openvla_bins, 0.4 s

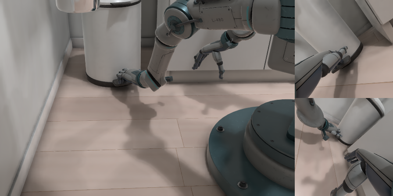R 226 -102 1229, -2 86 50, -77 -34 54, 93, tips 15 -10 122, 21 103 119, 4 105 123, -13 105 119, -28 101 98. L -62 -40 1323, -25 59 77, 47 77 -44, 0, tips 65 -96 79, 23 -88 110, 5 -95 114, -14 -87 111, -33 -77 96. Camera 660, 2 -86 -50

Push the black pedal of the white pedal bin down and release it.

128 128 128 128 128 128 255 128 128 128 128 128 128 128 128 128 128 128 128 128 128 128 128 144 137 128 128 127 0 128 128 128 128 128 128 128 129 129 128 128 128 128 128 128
